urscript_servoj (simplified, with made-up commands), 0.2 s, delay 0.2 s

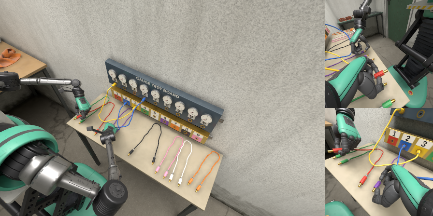R joints 21 67 -57 120 47 -27 44, 364 -124 34, -13 43 -89, 95 32 2, 15, tips 17 26 107, 17 68 108, 6 44 74, -10 40 67, -21 39 60. L joints 58 36 -76 86 108 -78 -51, 351 63 66, -46 8 -89, 16 99 0, 3, tips 18 -35 105, 18 -60 106, 6 -46 62, -11 -43 55, -22 -42 50. Torso joints 319. Base. Camera 48 -645 967, 58 26 -77, 50 -86 8
right: servoj([0.3686, 1.1648, -0.9888, 2.0935, 0.8245, -0.4753, 0.7658])
right: rq_move(216)
right: set_thumb([0.017, 0.026, 0.107])
right: set_index([0.017, 0.068, 0.108])
right: set_middle([0.006, 0.044, 0.074])
right: set_ring([-0.010, 0.040, 0.067])
right: set_little([-0.021, 0.039, 0.060])
left: servoj([1.0149, 0.6345, -1.3331, 1.4924, 1.8929, -1.3571, -0.8862])
left: rq_move(248)
left: set_thumb([0.018, -0.035, 0.105])
left: set_index([0.018, -0.060, 0.106])
left: set_middle([0.006, -0.046, 0.062])
left: set_ring([-0.011, -0.043, 0.055])
left: set_little([-0.022, -0.042, 0.050])
set_torso([0.319])
set_base([0.000, 0.000, 0.0000])

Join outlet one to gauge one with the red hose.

right: servoj([0.5028, 1.1641, -1.0961, 2.0818, 1.1448, -0.4955, 0.4068])
right: rq_move(217)
right: set_index([0.017, 0.068, 0.107])
right: set_little([-0.020, 0.038, 0.060])
left: rq_move(255)
left: set_thumb([0.020, -0.047, 0.099])
left: set_index([0.020, -0.049, 0.100])
left: set_little([-0.022, -0.043, 0.049])
